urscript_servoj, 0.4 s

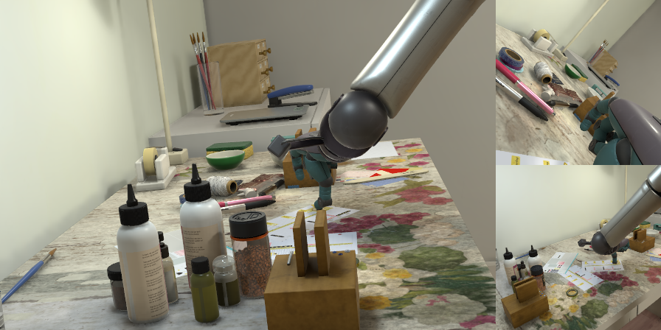R joints -64 73 21 69 72 -65 -52, 373 604 25, 45 7 -89, 85 26 46, 41, tips 15 9 117, 15 86 118, 6 43 75, -10 40 66, -21 39 60. Torso joints 645. Camera -756 688 300, 98 1 -19, -1 -99 -12
servoj([-1.1253, 1.2704, 0.3740, 1.2053, 1.2483, -1.1371, -0.9048])
rq_move(146)
set_thumb([0.015, 0.009, 0.117])
set_index([0.015, 0.086, 0.118])
set_middle([0.006, 0.043, 0.075])
set_ring([-0.010, 0.040, 0.066])
set_little([-0.021, 0.039, 0.060])
set_torso([0.645])

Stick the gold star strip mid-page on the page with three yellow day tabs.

servoj([-1.1155, 1.2759, 0.3716, 1.1849, 1.2474, -1.1231, -0.9214])
set_thumb([0.015, 0.008, 0.117])
set_index([0.016, 0.086, 0.118])
set_ring([-0.011, 0.040, 0.066])
